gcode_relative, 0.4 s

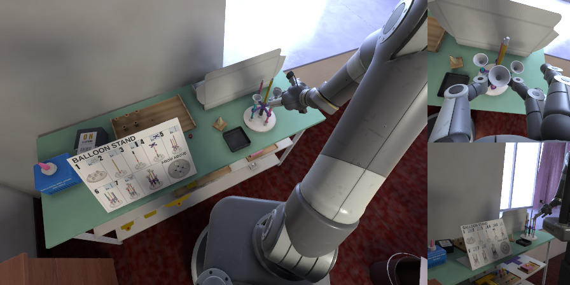R 646 -34 247, 60 36 -71, 61 -79 11, 16, tips 0 -22 175, 30 94 176, 0 17 178, -30 94 176. Camera 5 165 938, 48 6 -87, 12 -99 0

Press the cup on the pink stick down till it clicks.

G91 G1 X-19.4 Y-15.0 Z2.9 A0.0 B0.0 C0.0 S24.6
M100 (thumb) 0.0 -1.7 1.1
M100 (index) 0.0 17.2 -9.1
M100 (middle) 0.0 5.0 0.0
M100 (ring) 0.0 20.2 -11.1
